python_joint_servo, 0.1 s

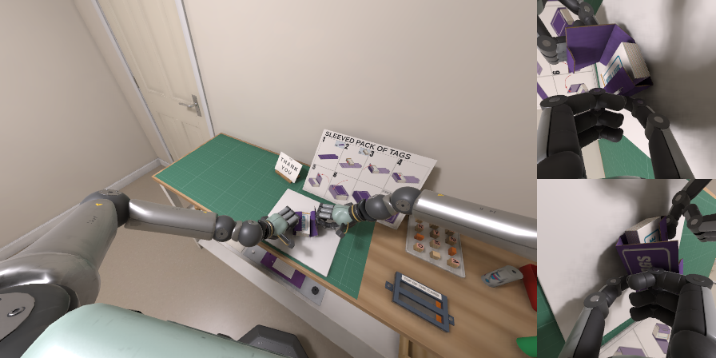R joints 81 47 -106 98 -35 7 64, 559 -106 40, 14 58 -80, 21 77 60, 0, tips 0 0 145, 23 11 108, 0 12 109, -23 11 108. L joints 59 44 -102 117 1 -42 74, 529 13 40, 63 -50 -60, -47 37 -80, 0, tips 0 0 145, 23 -11 108, 0 -12 109, -23 -11 108. Torso joints 797. Base. Camera 135 17 667, 70 15 -70, 21 -98 0
right.servo_j([1.407, 0.823, -1.850, 1.708, -0.615, 0.130, 1.118])
right.gripper.move(0.000)
right.move_thumb(0.000, 0.000, 0.145)
right.move_index(0.023, 0.011, 0.108)
right.move_middle(0.000, 0.012, 0.109)
right.move_ring(-0.023, 0.011, 0.108)
left.servo_j([1.034, 0.773, -1.782, 2.035, 0.021, -0.728, 1.284])
left.gripper.move(0.000)
left.move_thumb(0.000, 0.000, 0.145)
left.move_index(0.023, -0.011, 0.108)
left.move_middle(0.000, -0.012, 0.109)
left.move_ring(-0.023, -0.011, 0.108)
torso.move(0.797)
base.move(0.000, 0.000, 0.000)

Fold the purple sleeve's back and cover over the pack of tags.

right.servo_j([1.430, 0.795, -1.848, 1.714, -0.661, 0.106, 1.152])
right.move_thumb(0.000, 0.001, 0.144)
right.move_middle(0.000, 0.011, 0.109)
right.move_ring(-0.023, 0.011, 0.109)
left.servo_j([1.034, 0.767, -1.780, 2.034, 0.017, -0.733, 1.287])
left.move_thumb(0.000, 0.000, 0.144)
